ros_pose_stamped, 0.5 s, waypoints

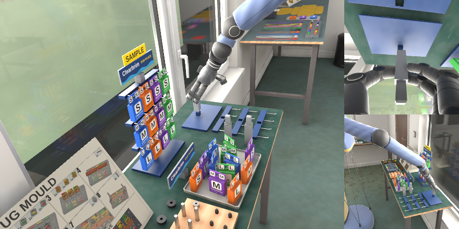R 973 -437 108, 48 14 -87, -21 98 4, 21, tips 0 -24 158, 15 20 160, -15 20 160. Base. Camera 325 494 692, 57 -65 -50, -80 -59 -13
pose: {position: {x: 0.9729, y: -0.4367, z: 0.1085}, orientation: {x: -0.095, y: 0.961, z: 0.046, w: 0.254}}
gripper: {position: 0.0208}
thumb: {thumb_x: 0.0000, thumb_y: -0.0235, thumb_z: 0.1581}
index: {index_x: 0.0152, index_y: 0.0198, index_z: 0.1597}
middle: {middle_x: -0.0152, middle_y: 0.0197, middle_z: 0.1596}
base: {forward: 0.0000, left: 0.0000, turn_left: 0.000}

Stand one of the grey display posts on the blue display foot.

pose: {position: {x: 0.9735, y: -0.4388, z: 0.0950}, orientation: {x: -0.095, y: 0.961, z: 0.045, w: 0.254}}
gripper: {position: 0.0060}
thumb: {thumb_x: 0.0000, thumb_y: -0.0154, thumb_z: 0.1550}
index: {index_x: 0.0152, index_y: 0.0129, index_z: 0.1569}
middle: {middle_x: -0.0152, middle_y: 0.0127, middle_z: 0.1568}
